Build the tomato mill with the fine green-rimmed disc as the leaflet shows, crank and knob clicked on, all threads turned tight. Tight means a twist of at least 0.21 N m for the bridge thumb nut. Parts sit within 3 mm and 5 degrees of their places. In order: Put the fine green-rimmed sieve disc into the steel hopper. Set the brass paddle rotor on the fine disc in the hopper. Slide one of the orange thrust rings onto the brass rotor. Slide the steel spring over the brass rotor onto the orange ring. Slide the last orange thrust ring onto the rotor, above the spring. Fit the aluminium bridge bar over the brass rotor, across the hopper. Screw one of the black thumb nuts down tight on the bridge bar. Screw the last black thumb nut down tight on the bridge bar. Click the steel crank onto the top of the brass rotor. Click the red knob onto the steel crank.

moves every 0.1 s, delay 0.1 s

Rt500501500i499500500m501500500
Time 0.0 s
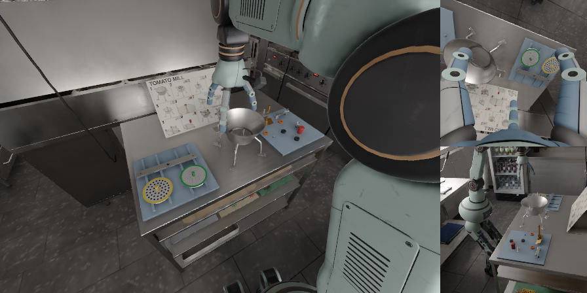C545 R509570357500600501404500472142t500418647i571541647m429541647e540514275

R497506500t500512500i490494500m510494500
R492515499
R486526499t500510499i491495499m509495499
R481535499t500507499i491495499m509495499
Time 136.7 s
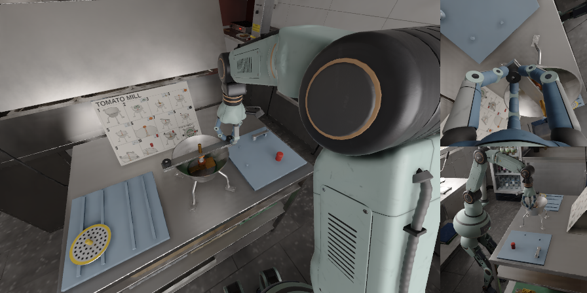C545 R512604364500600500419500441021t500482645i516507646m483511646e538518284

R500499501500555499500
R500499501500555500500i478491488
R500499502501555500500
R501499502501555499500
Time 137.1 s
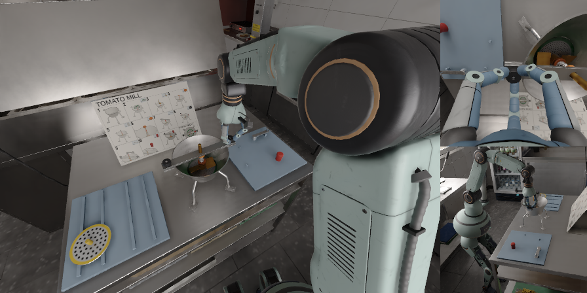C545 R512604364500600500402500521020t500483645i516506646m484511646e538518284

R501499502500555499500
R501499502500555500500
R501499501500555500500i477493487
R502499501500555499500
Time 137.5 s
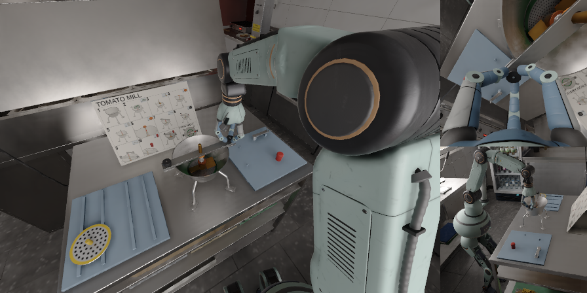C545 R512604364500600500459500591020t500482646i517506646m485511646e538518284

R502499501500556499500
R502499501500556499500m517486489
R502499501501557500500
R502499500501555500500
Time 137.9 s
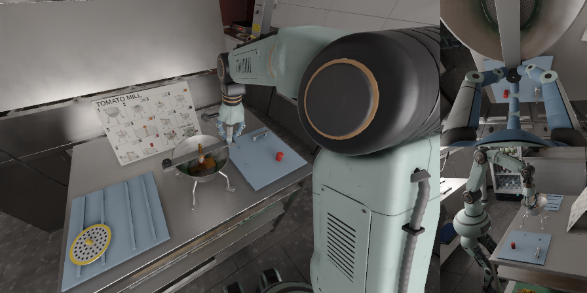C545 R512604364500600500532500595020t500482646i516506646m484511646e538518284

R502499500500556499500i477494488
R502499500499556499500
R502499499500555499500
R502499499500556499500
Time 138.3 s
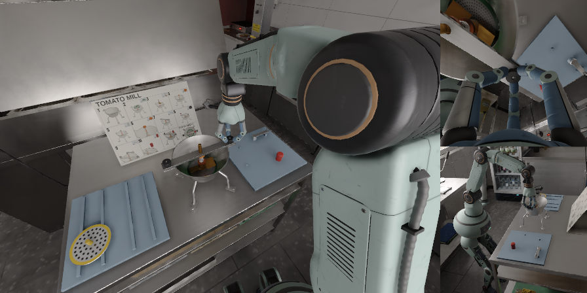C545 R512604364500600500592500539020t500482646i516506646m484510646e538518284

R502499499500556500500
R501499499500556500500
R501499499500556499500
R501499499500555499500
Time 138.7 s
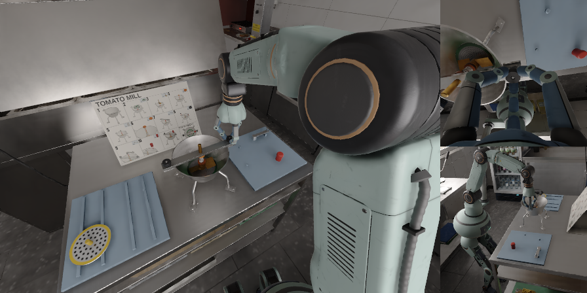C545 R512604364499600500590500457020t500482646i515507646m483510646e538518284

R500499499500552499500
R500499499500531499500
R500499499500511500500
R500499499500502500500i479494489m519488489
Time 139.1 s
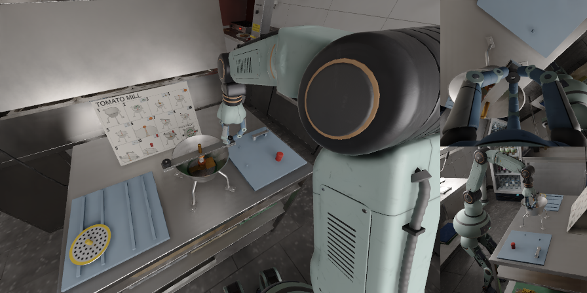C545 R512604364500600500550500414020t500482646i515507646m483510646e538518284

hold
hold
R500499500500499500500t500511495i484494492m515491492
R500499500500497500500t500504499i494498498m505497498
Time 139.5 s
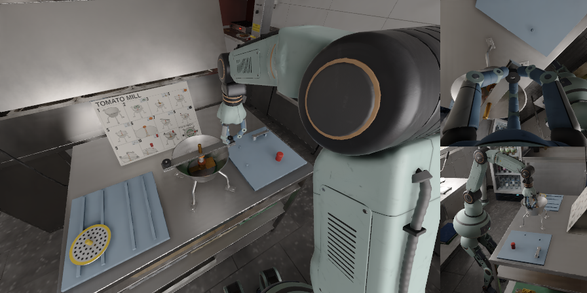C545 R512604364500600500550500414020t500482646i515507646m483510646e538518284

R500499499500494500500t500499500i501500500m499500500
R500499499500488500500t500497500i503501500m498501500
R499499499500470500500t500495499i504502499m496503499
R499500500500453500500t500494500i507505500m496503500
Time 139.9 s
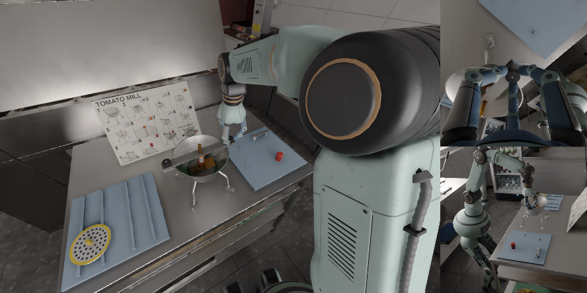C545 R512603364500600500570500429027t500478646i518508646m480511646e538518284

R500500500500446501500t500495500i505504500m497502500
R501500500500444501500t500498500
R501500500500443500500
R500500500500445500500t500501500i500501500
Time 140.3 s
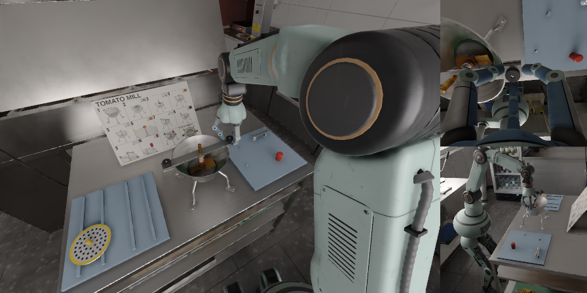C545 R512603364500600500600500504036t500474646i522512646m477513646e538518284

R499500500500444500500t500500501
R500500500500443501500
R500500500499444501500
R500500500500444500500
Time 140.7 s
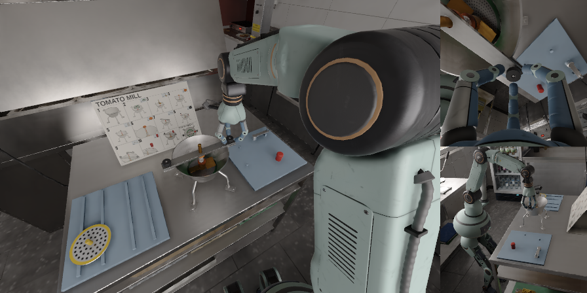C545 R512603364500600500563500578036t500474647i522513646m477513646e538518284

R500500501500444500500
R500500500500443500500
R500501500500443501500
R500500500500444501500
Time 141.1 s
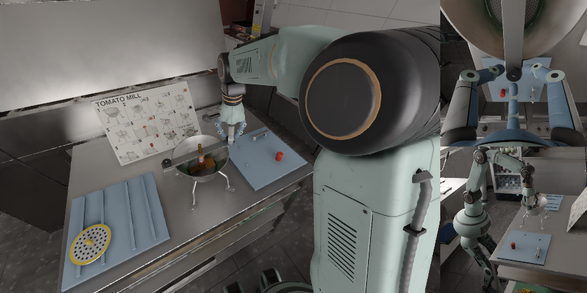C545 R512604364500600501482499598036t500474647i522513646m477513646e538518284

R500500500500445500500
R500500500500445500500
R500500500500445500500
R500500500500444500500
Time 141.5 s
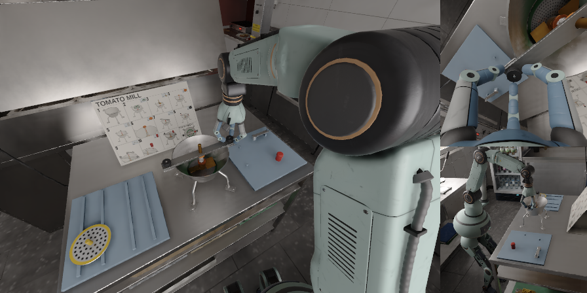C545 R512603364500600500415500553036t500474647i522513646m477513646e538518284

R500500500500444500500
R500500500500445500500
R500500500500445500500
R500500500500445500500
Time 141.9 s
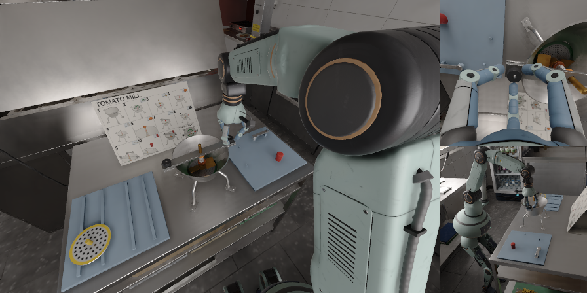C545 R512603364500600500404500471036t500474647i522513646m477513646e538518284

R500500500500443500500
R500500500500443501500
R500500500500444501500
R500500500500448500500
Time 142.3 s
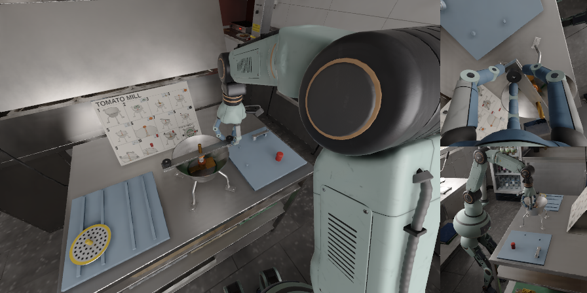C545 R512604364500600500460500409036t500474647i522513646m477513646e538518284

R500500500500468500500
hold
R500500500500499500500
hold
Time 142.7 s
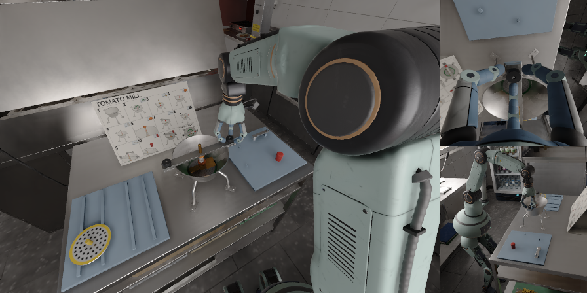C545 R512604364500600500487500401036t500474647i522513646m477513646e538518284

Rt500506500i496498500m504498500
R500500500500501500500
R500500500500502500500t500506500i496498500m504498500
R500500500500502500500t500506500i496498500m504498500
R500500500500503500500t500506500i496498500m504498500
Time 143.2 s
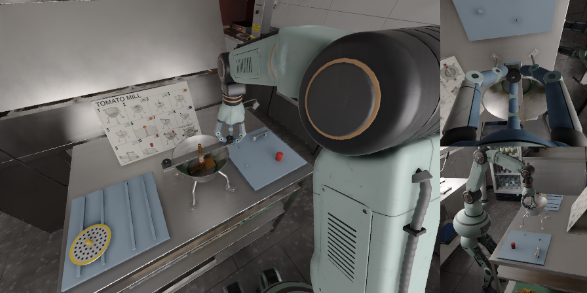C545 R512604364500600500485500401025t500481647i518510646m481511647e538518284

R500500500500507500500t500501499i496498500m501500500
R500500500500514500500t500505498i497498498m504497498
R500500499500531500500t500511495i489494494m512492494
R500500500500547499500t500514494i485493492m515490492
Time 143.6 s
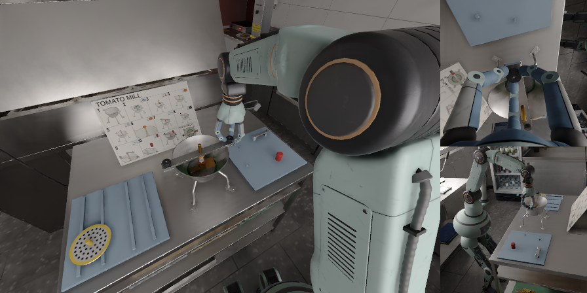C545 R512604364500600500459500409022t500482647i517509646m483511647e538518284

R500500500500554499500i485493492m515490492
R500500500500556500500t500514493i483492491m517488490
R500499500500556500500t500515492i481491489m518486489
R499499500500555500500t500516492i479491489m519486488
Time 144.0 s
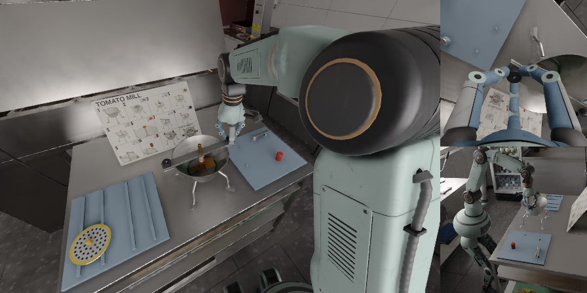C545 R512604364500600500405500469020t500484646i517509646m484511646e538518284

R499499501500555499500
R500499501500556499500m518486488
R500499501500556500500
R500499501500555500500
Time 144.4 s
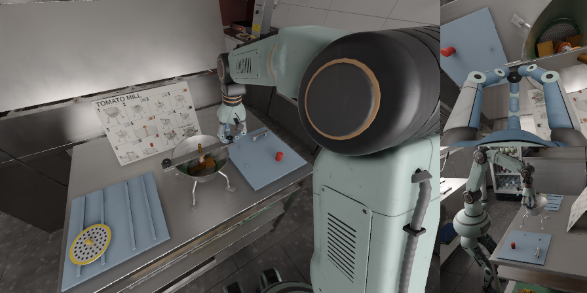C545 R512604364500600500413500550020t500483646i517508646m484511646e538518284

R500499502500555500500
R500499502500555499500
R501499502501555499500i479493489m517485489
R501499502501555500500
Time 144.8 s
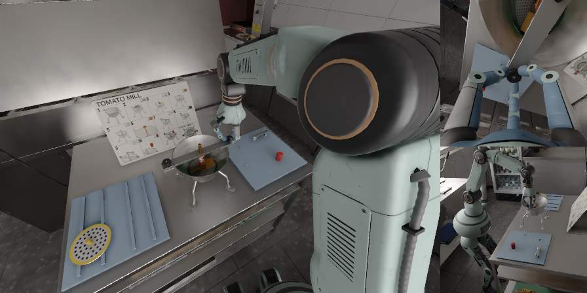C545 R512604364500600500480500598020t500483647i516508646m484510646e538518284

R502499502500555500500
R502499502500556499500
R502499501500557499500
R502499501501556499500
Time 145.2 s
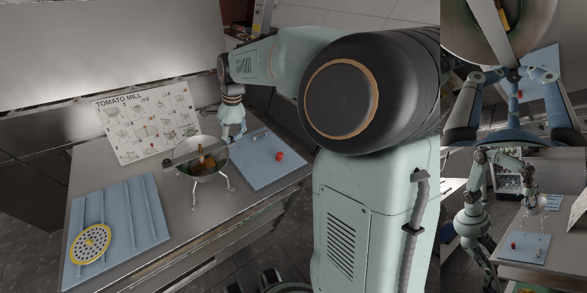C545 R512604364500600500559500580020t500483647i516508646m483510646e538518284

R503499501501556499500
R503499500500556500500
R503499500500556500500
R502499499500556499500
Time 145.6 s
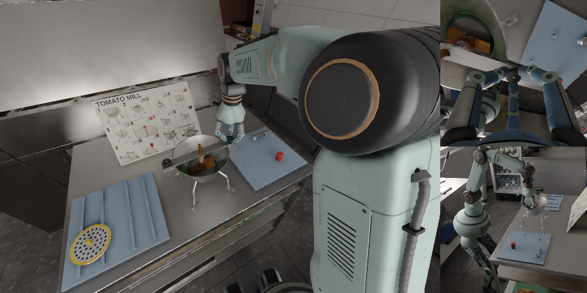C545 R512604364500600500600500509020t500482647i515508646m483509646e538518284

R502499499500556499500
R502499499500556499500
R501499499500556499500
R501499499500551499500i480494489m520487488
